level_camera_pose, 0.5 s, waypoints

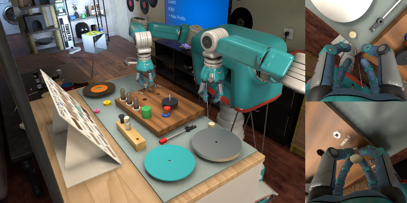R -60 506 1069, -1 100 -1, 84 1 55, 19, tips 0 -16 122, 16 0 122, 0 17 122, -16 0 123. L 187 447 801, -1 100 0, -87 0 -49, 32, tips 0 23 123, 22 0 123, 0 -22 123, -23 0 123. Base. Camera 584, -3 49 87, 100 6 0
R485627517499600499584501555019t500500500i500500500m500500500r500500500 L547612450499600500413500451032t500500500i500500500m500500500r500500500 B500500500

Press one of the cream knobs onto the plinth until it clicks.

R485630517500600500583500555005t500511495i483501491m499481490r519501490 Lm500499500
